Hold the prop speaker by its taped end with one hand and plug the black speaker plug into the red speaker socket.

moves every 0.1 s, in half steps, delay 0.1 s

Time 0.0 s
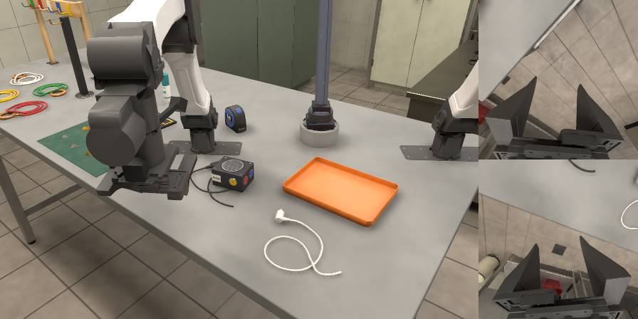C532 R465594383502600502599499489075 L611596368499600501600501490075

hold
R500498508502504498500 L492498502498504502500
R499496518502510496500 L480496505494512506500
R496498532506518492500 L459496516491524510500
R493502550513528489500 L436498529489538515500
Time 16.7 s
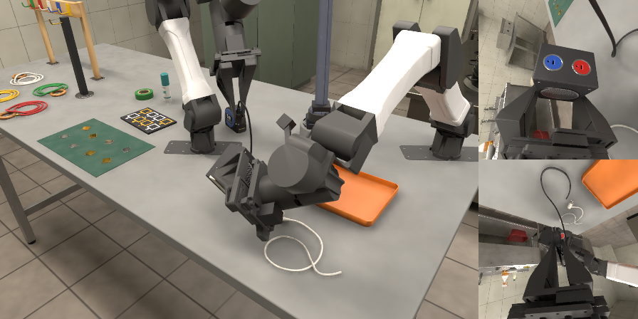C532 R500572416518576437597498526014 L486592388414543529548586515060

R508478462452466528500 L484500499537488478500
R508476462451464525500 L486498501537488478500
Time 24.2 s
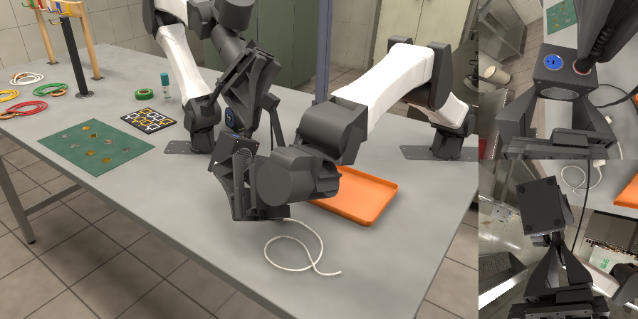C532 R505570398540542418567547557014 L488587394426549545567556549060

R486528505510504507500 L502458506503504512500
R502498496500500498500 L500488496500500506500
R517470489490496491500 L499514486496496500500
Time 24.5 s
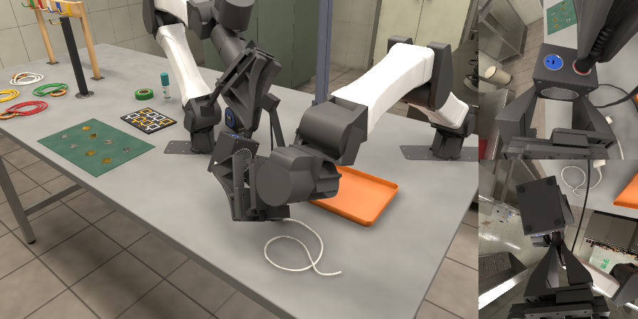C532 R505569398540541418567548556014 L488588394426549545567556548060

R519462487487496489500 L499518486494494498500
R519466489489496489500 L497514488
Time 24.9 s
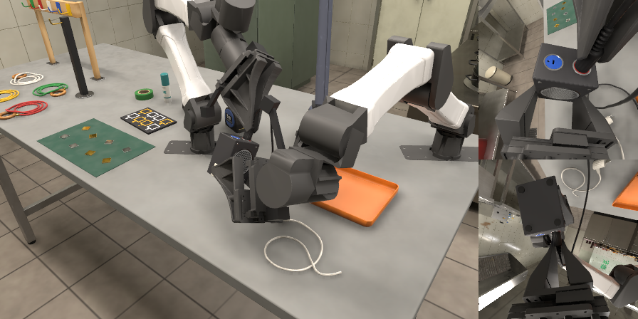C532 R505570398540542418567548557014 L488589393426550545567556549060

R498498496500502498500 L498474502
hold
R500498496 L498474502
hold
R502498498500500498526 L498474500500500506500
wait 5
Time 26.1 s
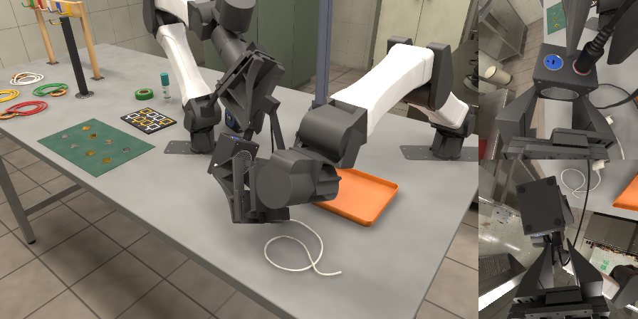C532 R505570398540542418567548557040 L488589394426549545567556549060

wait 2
R495504514
R484504529498500496500
R459490548489504489500
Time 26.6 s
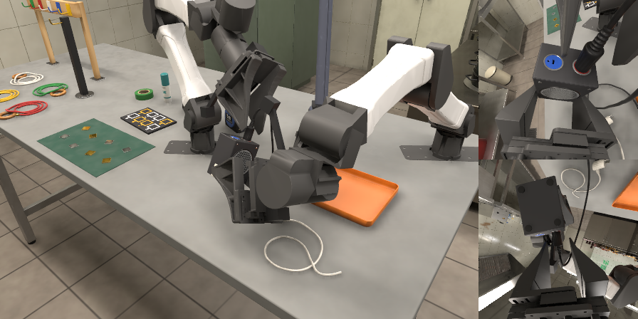C532 R505570398540542418567548557040 L488589394426549545567556549060

R431476562481512483500
R407476555481522483500 L498474502498500506500
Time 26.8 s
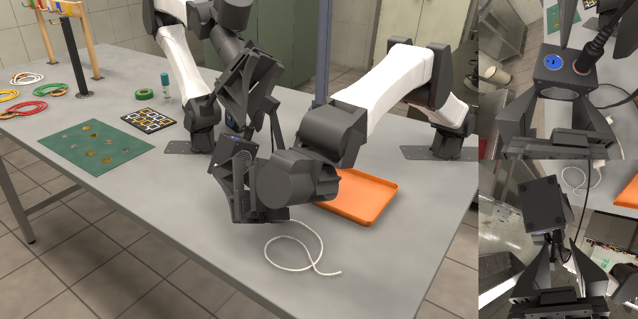C532 R503568401541537416569548555040 L488589394426549545567556549060

R392482534487534485500 L498476506494502508500
R399502515497536490500 L499480522484510509500
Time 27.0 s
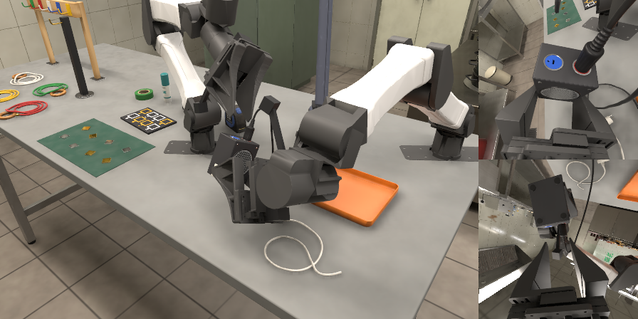C532 R496563405537527411574549546040 L488589394426549545567556549060

R410520503504536494500 L502486538471518511500
R422526500506532496500 L501488550457526514500
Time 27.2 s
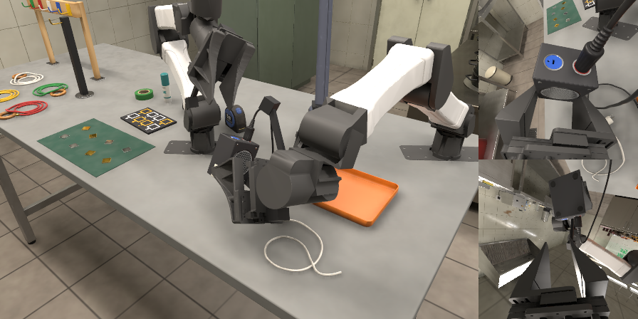C532 R487560406528522407580548536040 L488590394426550545567557548060

R426524498508532496500 L499484560449532517500
R426516496508532496500 L499478564443536521500
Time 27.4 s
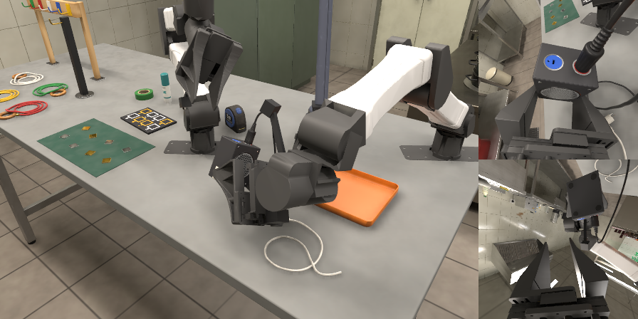C532 R481561405520522405583548528040 L488592396428552545569560541060

R426508496506534496500 L499470560443536523500
R426502496506532496500 L501468552441536525500
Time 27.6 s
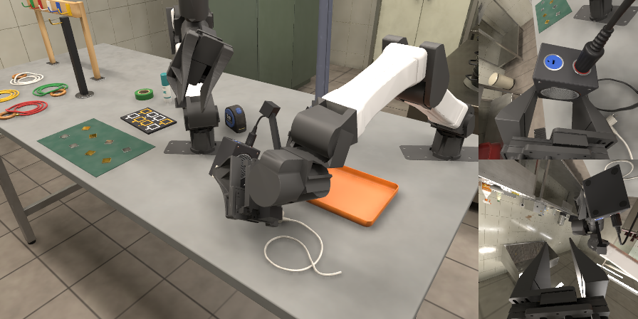C532 R475561405511523403586547521040 L488594401430555545570566528060

R426494498504532496500 L504470546441536525500
R426488498502532496500 L504474542441538523500
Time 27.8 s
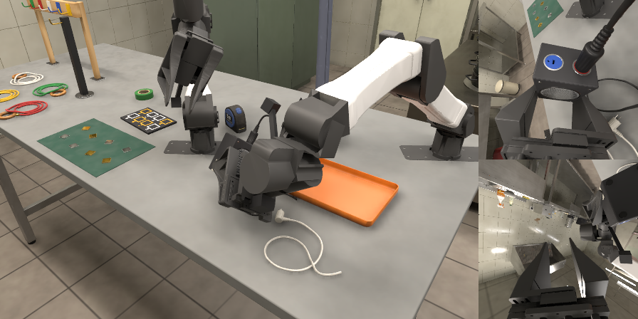C532 R470562404503524403587547514040 L488594404431558544569571516060

R428480502498532496500 L504478540441538523500
R432476504496530496500 L504480540443540523500
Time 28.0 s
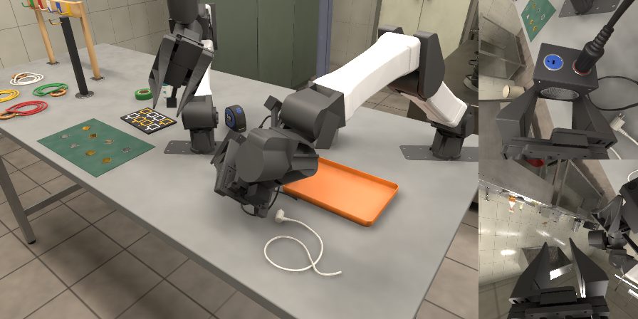C532 R463562404494525403588547506040 L488595407432560543567574502060

R434478505494530496500 L506480540443540523500
R436478505494528498500 L508478538445540523500
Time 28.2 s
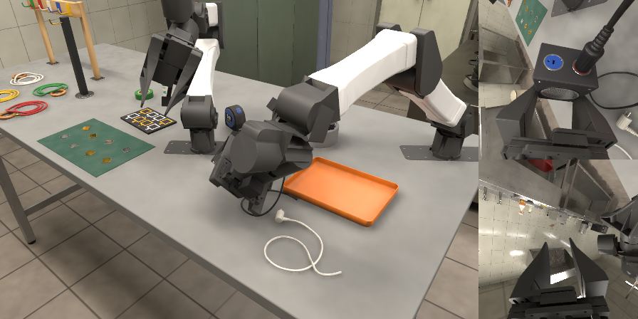C532 R458562405486525404588547499040 L488596409434562541564576488060

R438476505492528498500 L508478536445542523500
R438474507492526498500 L504476532443542523500
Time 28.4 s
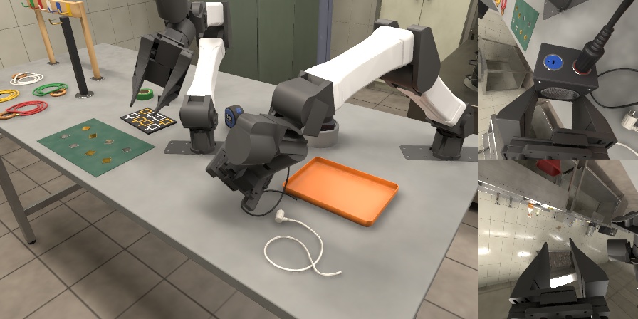C532 R453562406479526406588546493040 L488597412436565541561576475060

R438474507492526498500 L501476528443542523500
R439474509492526498500 L503478526443542523500
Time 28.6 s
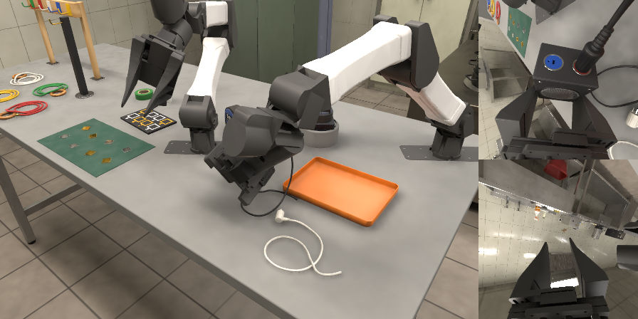C532 R449562407472526408588546487040 L488598414437567539555574462060

R443474511492524500500 L503478526445542521500
R445474511492524500500 L503478522445544521500
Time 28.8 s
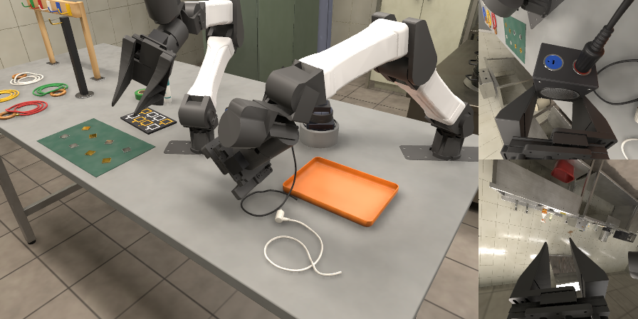C532 R444562408466527410587546481040 L488598416438569537549571449060

R443474515494524500500 L501476520445544521500
R445474515494524500500 L499476518447544521500
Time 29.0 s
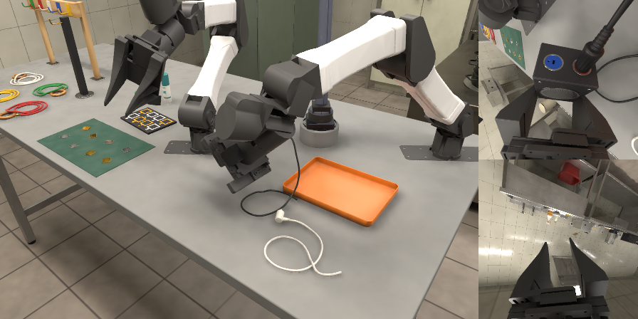C532 R440563409460527412585546476040 L488600418439571536542567438060

R445474515494522500500 L499474518447544521500
R449474515494522500500 L499472518447546519500
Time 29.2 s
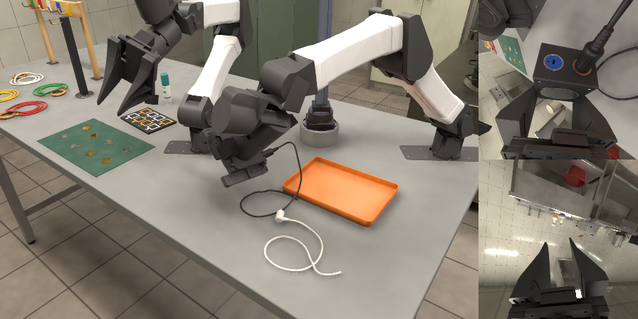C532 R436563411455528415584546470040 L488600419440573534533561428060

R451476517494520500500 L499472516447546519500
R451474519494520500500 L499472516447546519500
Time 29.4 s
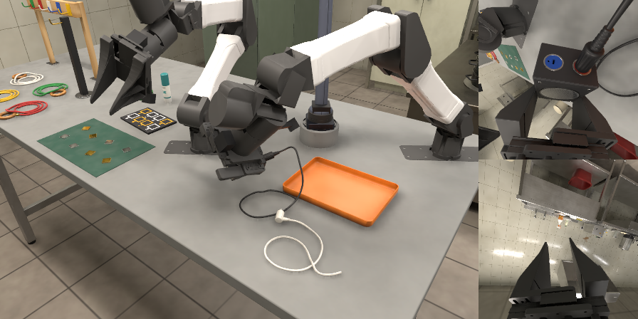C532 R432563412450529418582546466040 L488601420441574532525554420060

R453474522492520500500 L499470514447546519500
R453474522492520500500 L499468514449546519500
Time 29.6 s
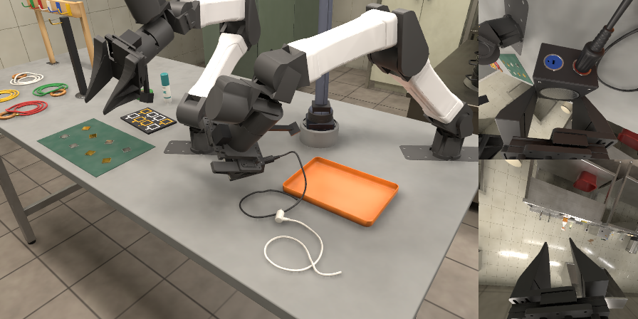C532 R429563414446530421581545462040 L488602421442576530515546413060

R457474520492520502500 L493468512449548519500
R467474512492514502500 L487468509449548519500
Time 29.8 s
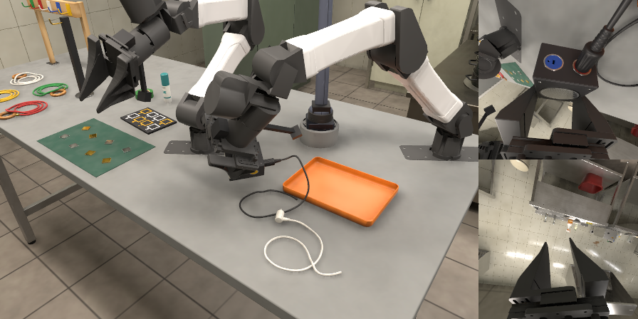C532 R425563416442530425579545458040 L488602423444578528506538408060

L484472507449548519500
L478480507447548519500
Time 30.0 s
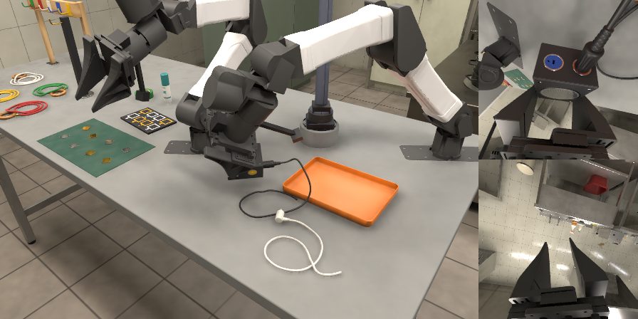C532 R423563418439531427577545455040 L487603424445579527495529404060

L470488504449548519500
L460492504449548521500
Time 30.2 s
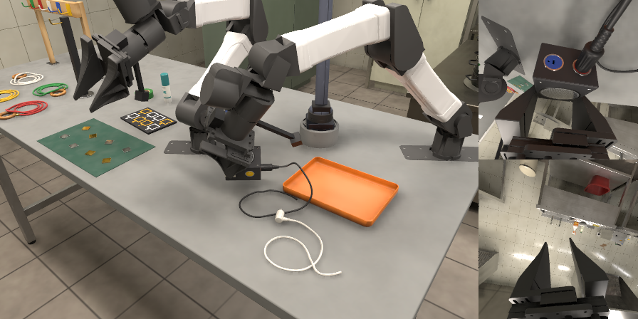C532 R423563418439531427577545454040 L487604425446580525485520403060

L454496504449548521500
L450512505453546520500
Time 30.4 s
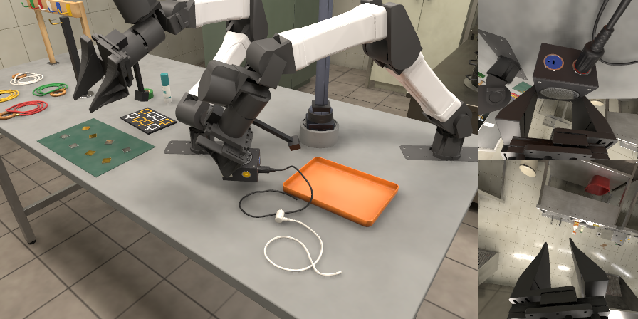C532 R422563418439531427577545454040 L485604425446581523475510404060

L449532509457544514500
L451550509466536508500
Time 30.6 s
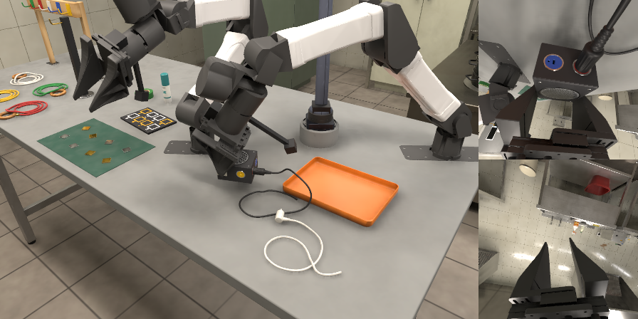C532 R422563418439531427577545454040 L483604426445581520465500406060

L458564508474528503500
L464560504
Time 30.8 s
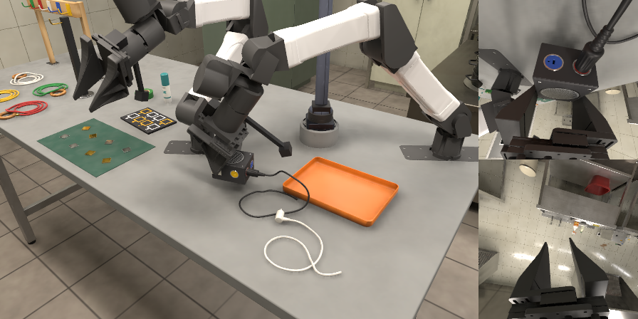C532 R422563418439531427577545454040 L481607428446582519458493410060

L470540498
hold
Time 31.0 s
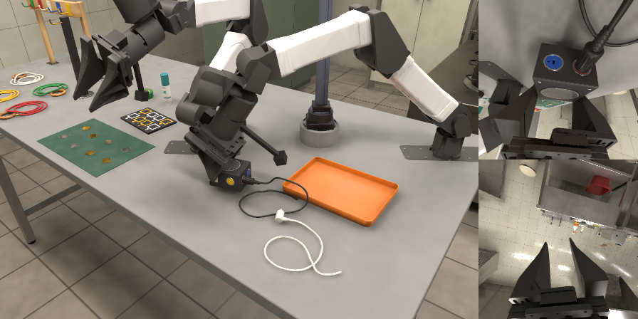C532 R422563418439531427577545454040 L480613428449584519454492412060

hold
hold
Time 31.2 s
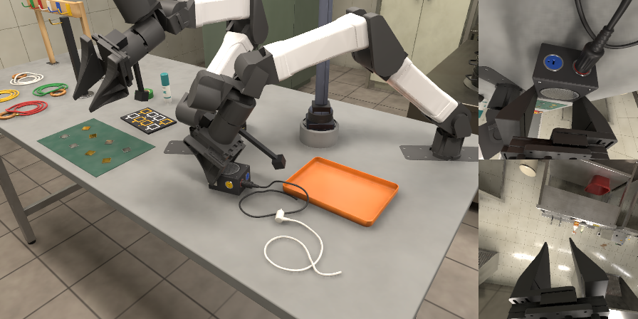C532 R422563418439531427577545454040 L479613428448584519453491412060

hold
hold
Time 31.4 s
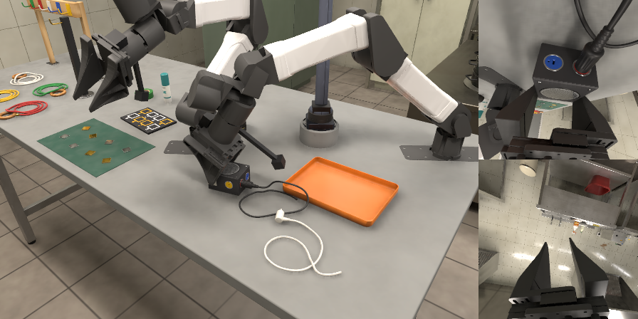C532 R422563418439531427577545454040 L479613428448584519453491412060

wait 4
L488506497498502504510
L496502498500500500515
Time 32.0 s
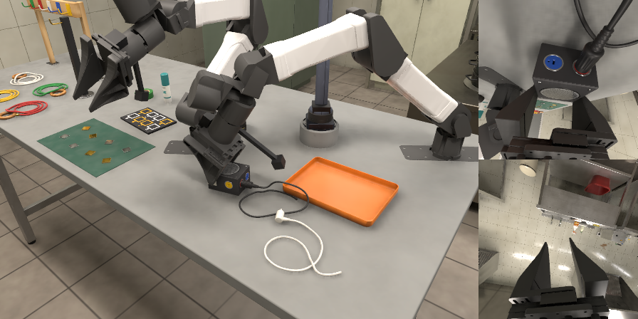C532 R422563418439531427577545454040 L479613428448583519453491412064

L498502498
L500502498
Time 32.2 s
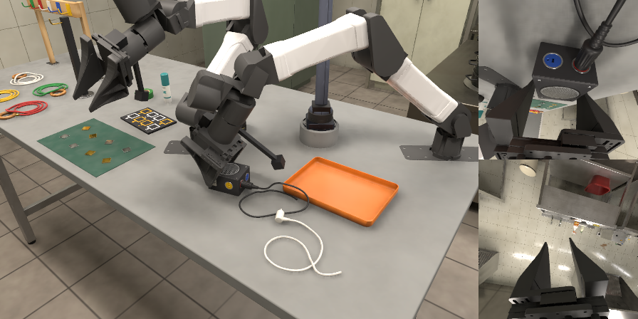C532 R422563418439531427577545454040 L479612428448583519453491412075

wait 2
L506486494
L513466491498502500500
L527442489500502500500
L543414490502504500500
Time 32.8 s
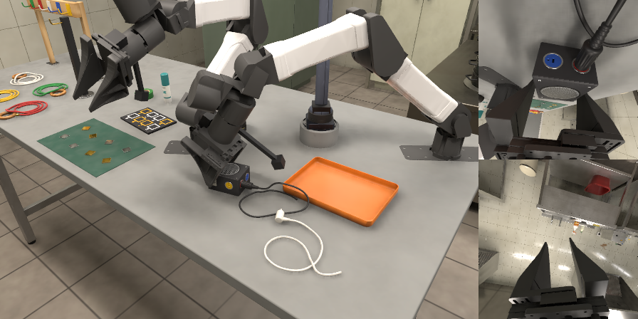C532 R422563418439531427577545454040 L480613428449584519453491412075

R496474496 L559388487
L573364484
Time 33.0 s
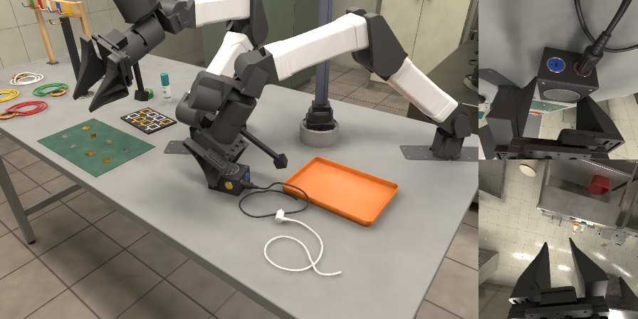C532 R422563418439531427577545454040 L482612428451585519453493412075

L583354480
L585364482
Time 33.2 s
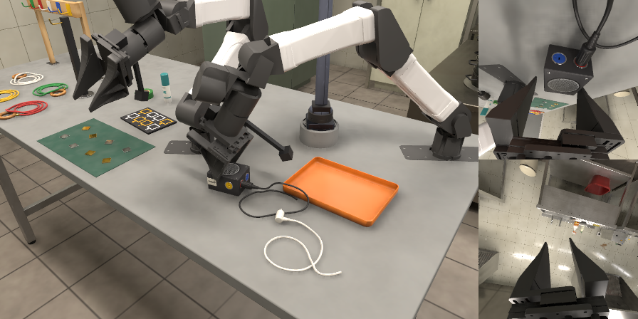C532 R422563418438531427577545454040 L486603426449584519453492412075

L569390488500504504500
L554420493
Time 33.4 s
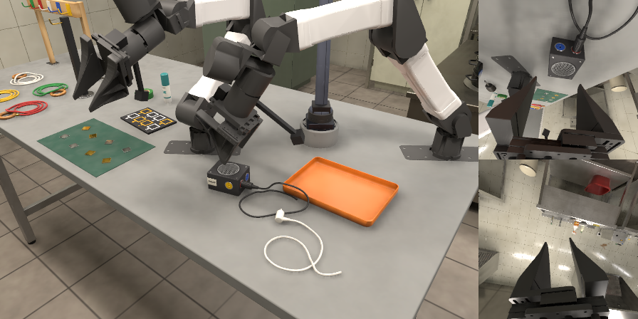C532 R422563418438531427577545454040 L491592424446582518454489412075

L540454498500504498500
hold
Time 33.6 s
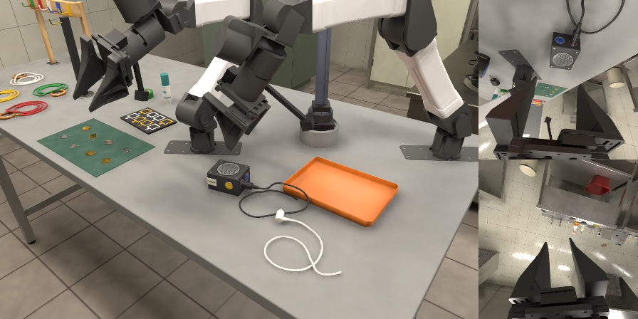C532 R422563418438531427577545454040 L494587424446582518454489412075

hold
hold
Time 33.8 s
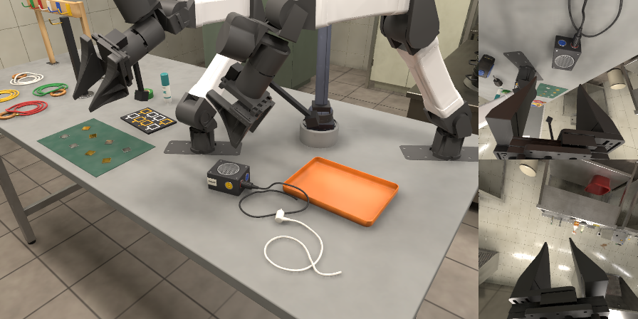C532 R422563418438531427577545454040 L495587424448583519453490412075

hold
hold
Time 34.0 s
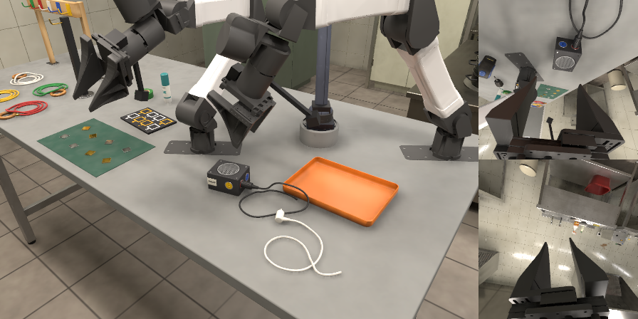C532 R422563418438531427577545454040 L496588424448584519453491412075

hold
hold
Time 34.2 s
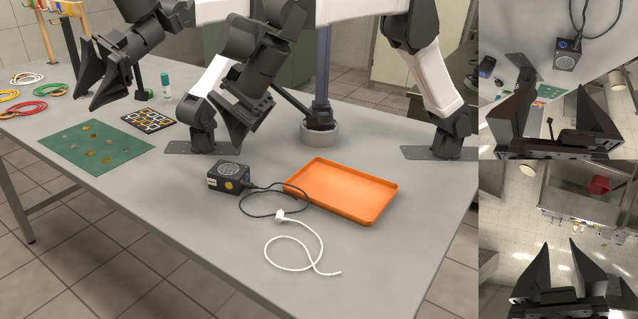C532 R422563418438531427577545454040 L496588424448584519453491412075

hold
hold
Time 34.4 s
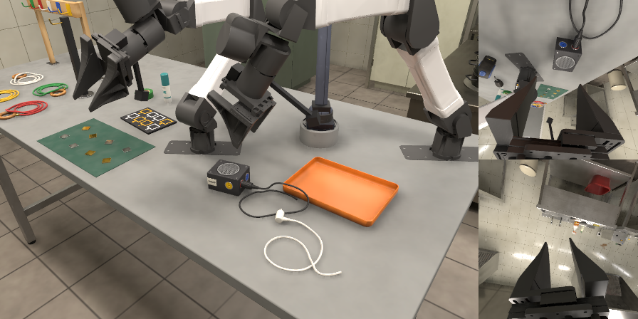C532 R422563418438530427577545454040 L496588424448584519453491412075

hold
hold
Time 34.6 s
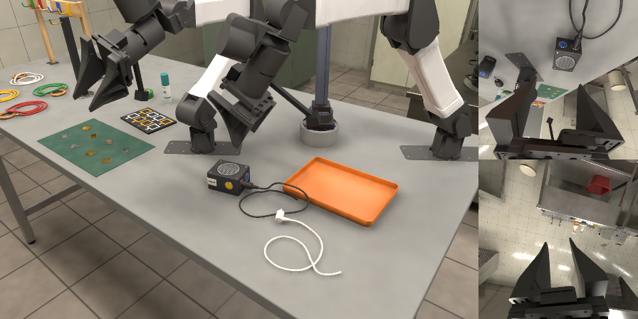C532 R422563418438530427577545454040 L496588424448584519453491412075

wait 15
R496476496
done
